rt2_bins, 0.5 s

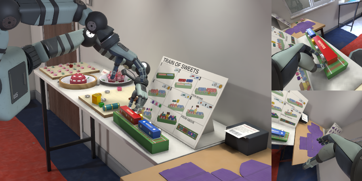R 550 -88 328, 0 0 -100, 100 0 0, 81, tips 13 -10 103, 18 89 104, 3 90 105, -11 90 102. L 512 292 66, -44 -29 -85, -57 82 1, 21, tips 12 -16 105, 12 -64 105, 5 -36 60, -8 -34 53. Base. Camera 729 -1238 685, -12 94 -33, 99 13 1

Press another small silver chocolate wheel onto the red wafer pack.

0 128 128 128 128 128 128 0 128 128 128 128 128 128 128 128 128 128 128 128 117 142 128 151 130 128 187 128 128 128 128 129 128 128 128 129 128 128 128 128 128 128
